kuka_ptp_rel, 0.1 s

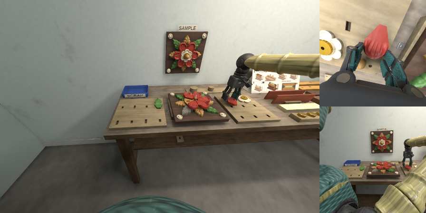R joints 124 34 52 80 -60 -79 13, 867 -248 17, 0 -1 -100, -36 93 -1, 57. Torso joints 413. Camera 133 25 405, 76 24 -60, 30 -96 0

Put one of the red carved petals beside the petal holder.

PTP_REL {A1 -0.02, A2 0.01, A3 -0.04, A4 0.03, A5 -0.01, A6 0.07, A7 -0.01}
GRIP(42.5)
